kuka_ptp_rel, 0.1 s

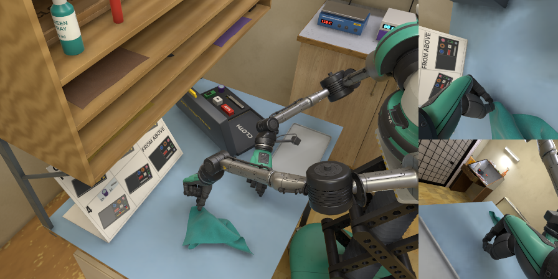R joints 29 30 -48 94 84 -49 -64, 428 21 846, 13 34 -93, 3 94 35, 0, tips 14 39 123, 19 50 125, 6 44 68, -10 41 61, -22 40 55. L joints 84 12 -111 50 86 -45 -22, 625 86 845, 10 45 -89, -50 79 35, 0, tips 14 -37 125, 17 -51 126, 6 -45 63, -10 -43 56, -22 -42 51. Torso joints 321. Base. Camera 536 775 1846, 6 -70 -71, -100 -8 0

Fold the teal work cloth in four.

R: PTP_REL {A1 0.10, A2 -0.52, A3 -0.85, A4 1.24, A5 -7.05, A6 1.94, A7 9.50}
R: GRIP(9.8)
R: SET_thumb({thumb_x 0.0, thumb_y -14.0, thumb_z 2.0})
R: SET_index({index_x -2.0, index_y 14.0, index_z 2.0})
R: SET_middle({middle_x 0.0, middle_y -1.0, middle_z 3.0})
R: SET_ring({ring_x 0.0, ring_y 0.0, ring_z 1.0})
R: SET_little({little_x -0.3, little_y -0.5, little_z 1.5})
L: PTP_REL {A1 0.71, A2 4.23, A3 0.90, A4 4.29, A5 0.01, A6 1.28, A7 0.24}
L: SET_thumb({thumb_x -0.5, thumb_y -1.0, thumb_z -1.5})
L: SET_index({index_x 0.4, index_y 1.5, index_z -1.2})
